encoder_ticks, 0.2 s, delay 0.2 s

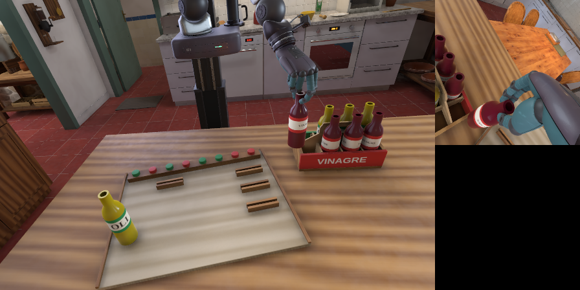R joints -38 41 -4 102 -9 0 13, 513 330 268, 1 1 -100, 85 53 1, 16, tips 15 30 124, 23 60 126, 6 61 126, -10 43 56, -22 42 51. Torso joints 892. Base. Camera 1122 165 559, -81 -11 -58, -5 99 -12
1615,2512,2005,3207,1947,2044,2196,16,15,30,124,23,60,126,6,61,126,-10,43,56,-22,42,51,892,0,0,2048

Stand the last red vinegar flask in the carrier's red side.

1562,2564,2012,3156,1946,2038,2191,1,17,52,117,22,50,122,6,50,120,-10,42,56,-22,42,50,893,0,0,2048
